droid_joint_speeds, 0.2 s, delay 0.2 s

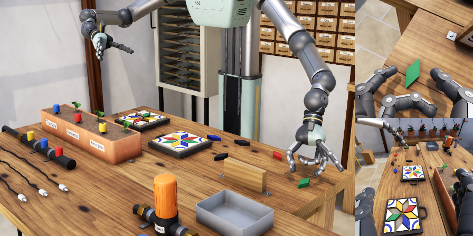R joints 40 50 -35 90 -65 33 119, 553 -140 316, 6 95 -32, 100 -4 7, 126, tips 0 -75 145, 23 74 147, 0 74 147, -23 74 147. L joints 8 49 17 45 -38 -17 129, 511 777 52, 58 25 -77, 40 -92 0, 54, tips 0 36 145, 23 -103 128, 0 -35 147, -23 22 98. Torso joints 861. Base. Camera 1635 1422 646, -64 -70 -32, -73 68 -2

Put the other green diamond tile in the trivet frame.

[0.01, 0.00, 0.00, -0.01, 0.00, 0.00, 0.00, 0.00, 0.000, 0.000, 0.000, 0.000, 0.000, 0.000, 0.000, 0.000, 0.000, 0.000, 0.000, 0.000, 0.01, 0.00, 0.00, -0.01, 0.00, 0.00, 0.00, 0.58, 0.000, 0.000, 0.000, 0.000, 0.000, 0.000, 0.000, 0.000, 0.000, 0.000, 0.000, 0.000, 0.000, 0.000, 0.000, 0.00]
